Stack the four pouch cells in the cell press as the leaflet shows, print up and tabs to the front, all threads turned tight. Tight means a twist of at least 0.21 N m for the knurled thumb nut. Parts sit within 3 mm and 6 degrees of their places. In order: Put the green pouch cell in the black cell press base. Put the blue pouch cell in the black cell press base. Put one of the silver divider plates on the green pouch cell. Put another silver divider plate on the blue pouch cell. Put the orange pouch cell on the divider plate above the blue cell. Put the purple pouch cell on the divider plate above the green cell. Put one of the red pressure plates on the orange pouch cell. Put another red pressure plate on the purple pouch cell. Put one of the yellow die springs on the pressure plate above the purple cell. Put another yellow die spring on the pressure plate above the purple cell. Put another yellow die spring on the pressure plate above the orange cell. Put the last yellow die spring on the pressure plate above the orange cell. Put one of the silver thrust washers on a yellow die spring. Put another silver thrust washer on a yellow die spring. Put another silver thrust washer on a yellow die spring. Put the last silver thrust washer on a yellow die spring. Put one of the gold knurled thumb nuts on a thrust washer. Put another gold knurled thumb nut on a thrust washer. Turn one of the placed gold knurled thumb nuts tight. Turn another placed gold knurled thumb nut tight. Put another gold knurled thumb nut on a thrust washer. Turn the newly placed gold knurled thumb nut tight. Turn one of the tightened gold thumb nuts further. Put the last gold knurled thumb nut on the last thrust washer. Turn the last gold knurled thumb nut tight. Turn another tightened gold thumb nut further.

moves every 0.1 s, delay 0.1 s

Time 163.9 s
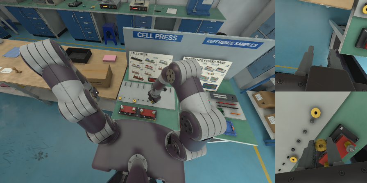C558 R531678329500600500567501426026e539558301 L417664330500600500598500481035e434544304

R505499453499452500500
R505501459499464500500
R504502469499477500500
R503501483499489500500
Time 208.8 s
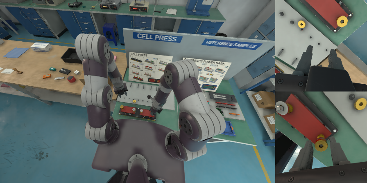C558 R534685310500600500570500572039e536559301 L469669342506600501407506465039e463546317

hold
hold
R500492499 L491499501500496497500
R500486499 L483498501500493494500
R500490499 L486498501500495496500
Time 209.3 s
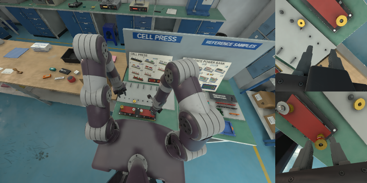C558 R533683310500600500570500572039e536558301 L467669342509600501408508461039e461546317

L495499500500498499500
R501500498
hold
hold
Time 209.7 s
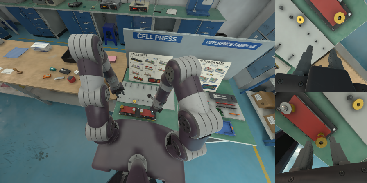C558 R534682310500600500570500572039e536555301 L465669343511599501410511458039e458546317

hold
hold
hold
hold
R494495505500492500497e495497502 L487499498500495498500
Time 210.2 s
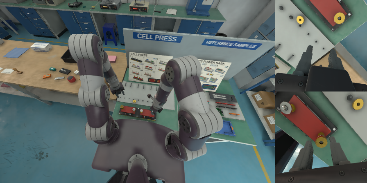C558 R534682310500600500570500572039e536555301 L465669343511599501410510458039e458546317

R481489515500477500500e487492502 L464498498500486495500e470500497
R471488522500464499500e484495499 L443497496500478495500e457500491
R465491526500450499500 L431498490500474497500e453500485
R466493529501438497500 L431497483501473499500e455499482
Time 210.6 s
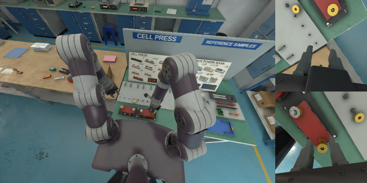C558 R528680314498600500554501584036e533553302 L451668342516599504420515442039e446546315

R473499526501440498500 L435497477500474500500e459500479
R477503520500447500500 L445498475499477501500e467500479
R479506517500449501500 L458499476499481502500
R480509517501449501500 L470498480499486502500
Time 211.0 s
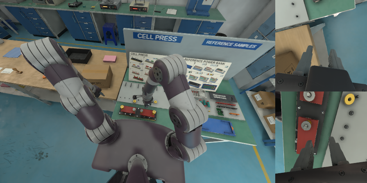C558 R515679325501600499470501596036e526556304 L424667334516598510448518416039e430545307

R480511516501450501500 L481499485499491501500
R480513515500450500500 L490500491500495501500
R480515516500449500500
R480517517501450501500
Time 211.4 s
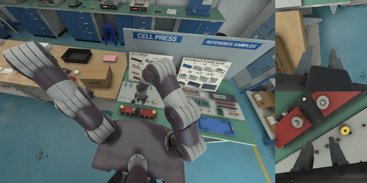C558 R506684333501600499412501547036e520563307 L414667328514598513461517409039e424545302

R478519517501450501500
R478518517501456500500
R480516515501466500500
R486511510500478501500
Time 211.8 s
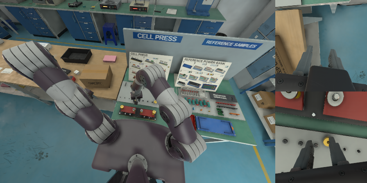C558 R496692340501600500403501476036e514574311 L414667328513598513461517409039e424545302

R495505504500491501500
hold
hold
hold
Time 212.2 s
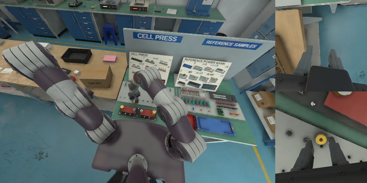C558 R493695343500600499410500457036e513579313 L414667328513598512461517409039e424545302

R501505499 Le504503496
R501511499500501500500
R501513499
R501511499
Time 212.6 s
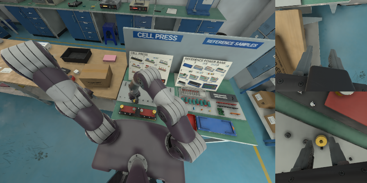C558 R493696343500600499409500458036e513579313 L414665328513598512461517409039e425544301

R501510499
R500506499501500500500
hold
hold
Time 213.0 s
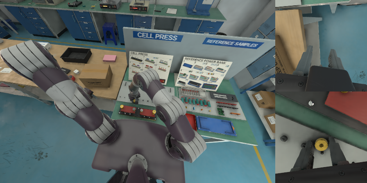C558 R493700344500600500409500458036e512583314 L414665328513598512461517409039e425544301

hold
R501499499500500500485
hold
hold
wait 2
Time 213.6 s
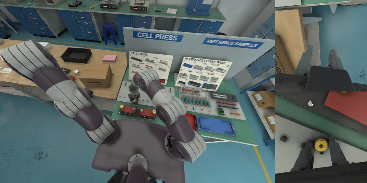C558 R493701343500600500409500458027e512583314 L414665328513598512461517409039e425544301

hold
hold
R501499499500500500492
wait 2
R501494499
R501488499
R501482499
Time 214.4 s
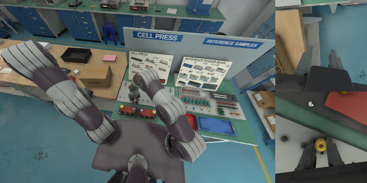C558 R493700343500600500409500458026e512582314 L414665328513598512461517409039e425544301

R501478499500498500500
R500474497500483500500
R500472495500467500500
R501475492500457500500
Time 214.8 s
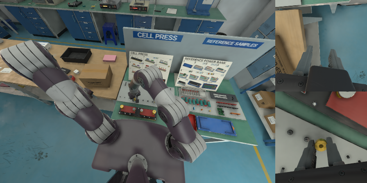C558 R493691343500600500414500449026e513575311 L414665328513598512461517409039e425544301

R501480489500454499500
R501485487500453499500
R501488486500452500500
R501490485499452500500
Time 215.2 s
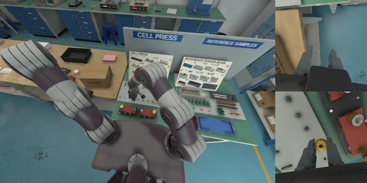C558 R493682339500600501465501406026e515567307 L414665328513598512461517409039e425544301

R501491485500453499500
R501493485500453500500
R501494484500452500500
R501496483500452500500
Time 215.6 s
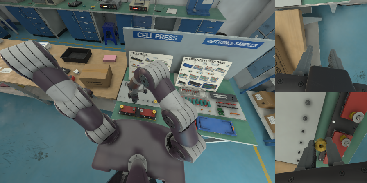C558 R493678333500600500537500407026e515562303 L414665328513598512461517409039e425544301

R501497483500453500500
R501497482500453499500
R501498481500452499500
R501499480500452500500
